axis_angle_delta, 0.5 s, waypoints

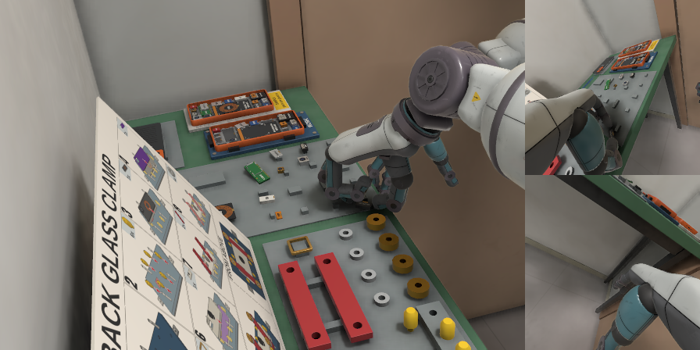R 351 -147 677, -9 -2 -100, 100 3 -9, 119, tips 21 -14 152, 30 130 154, 6 130 154. L 493 148 855, 4 -1 -100, -91 41 -4, 12, tips 24 -35 133, 26 -82 136, 9 -54 93. Base. Camera 585 902 1407, 6 -84 -54, -99 1 -11

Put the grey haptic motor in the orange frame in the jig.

right thumb: 0.0 0.0 0.0; index: 0.0 0.0 0.0; middle: 0.0 0.0 0.0
left gripper: 0.4; thumb: 0.0 -0.3 0.0; index: 0.1 0.8 0.0; middle: 0.0 0.0 0.0
base: 0.0 0.0 0.0
